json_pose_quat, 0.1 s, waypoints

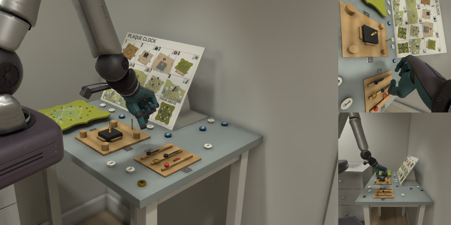R 465 -40 89, 18 -38 -91, 83 55 -7, 15, tips 17 25 106, 17 66 108, 6 44 74, -10 40 65, -21 39 59. Base. Camera -263 -646 507, 75 55 -37, 59 -81 2
{"arm": {"position": [0.465, -0.040, 0.089], "rotation": [0.174, 0.453, 0.864, -0.131], "gripper": 0.015, "thumb": [0.017, 0.025, 0.106], "index": [0.017, 0.066, 0.108], "middle": [0.006, 0.044, 0.074], "ring": [-0.010, 0.040, 0.065], "little": [-0.021, 0.039, 0.059]}, "base": [0.000, 0.000, 0.000]}

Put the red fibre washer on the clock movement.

{"arm": {"position": [0.465, -0.112, 0.080], "rotation": [0.180, 0.612, 0.748, -0.181], "gripper": 0.013, "thumb": [0.017, 0.026, 0.105], "index": [0.017, 0.068, 0.107], "middle": [0.006, 0.043, 0.075], "ring": [-0.010, 0.040, 0.066], "little": [-0.021, 0.039, 0.060]}}
